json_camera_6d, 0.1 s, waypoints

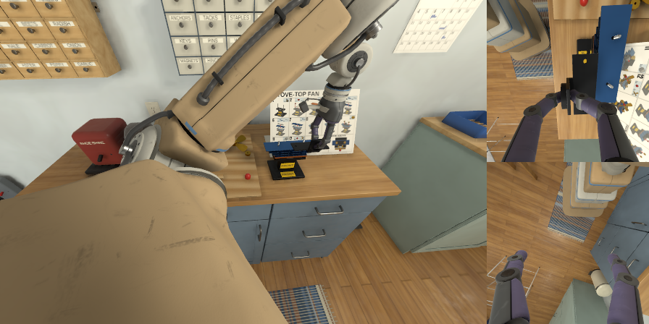R 328 285 80, 0 74 67, -42 -61 67, 126, tips 0 -74 146, 0 74 147. L 236 -60 524, -1 74 67, -10 -67 73, 0, tips 0 9 145, 0 -6 146. Base. Head 65 42. Camera 520, 0 -74 -67
{"right": {"position": [0.328, 0.285, 0.080], "rotation": [-0.907, 0.284, -0.312, -0.422, -0.608, 0.672], "gripper": 0.126, "thumb": [0.000, -0.074, 0.146], "index": [0.000, 0.074, 0.147]}, "left": {"position": [0.236, -0.060, 0.524], "rotation": [-0.995, 0.057, -0.080, -0.097, -0.672, 0.734], "gripper": 0.000, "thumb": [0.000, 0.009, 0.145], "index": [0.000, -0.006, 0.146]}, "base": [0.000, 0.000, 0.000], "head": [1.134, 0.735]}

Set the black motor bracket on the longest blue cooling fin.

{"right": {"position": [0.328, 0.285, 0.080], "rotation": [-0.907, 0.284, -0.312, -0.421, -0.608, 0.673], "gripper": 0.126, "thumb": [0.000, -0.074, 0.146], "index": [0.000, 0.074, 0.147]}, "left": {"position": [0.223, -0.071, 0.536], "rotation": [-0.995, 0.063, -0.073, -0.097, -0.672, 0.734], "gripper": 0.000, "thumb": [0.000, -0.016, 0.131], "index": [0.000, 0.026, 0.124]}, "base": [0.000, 0.000, 0.000], "head": [1.126, 0.736]}
